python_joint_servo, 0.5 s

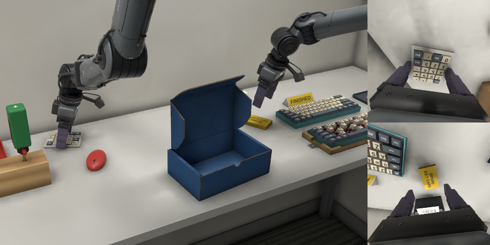R joints -27 39 -11 111 -40 -50 48, 274 -289 895, 22 9 -97, -38 92 0, 75. L joints 17 3 -8 52 16 -62 52, 517 304 816, 12 21 -97, -86 51 0, 86. Torso joints 648. Base. Camera -701 687 1518, 73 -50 -47, -56 -83 1
right.servo_j([-0.472, 0.675, -0.188, 1.936, -0.705, -0.869, 0.829])
right.gripper.move(0.075)
left.servo_j([0.294, 0.059, -0.144, 0.912, 0.277, -1.083, 0.905])
left.gripper.move(0.086)
torso.move(0.648)
base.move(0.000, 0.000, 0.000)

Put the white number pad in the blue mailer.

left.servo_j([0.268, 0.069, -0.152, 0.997, 0.294, -1.142, 0.891])
left.gripper.move(0.078)
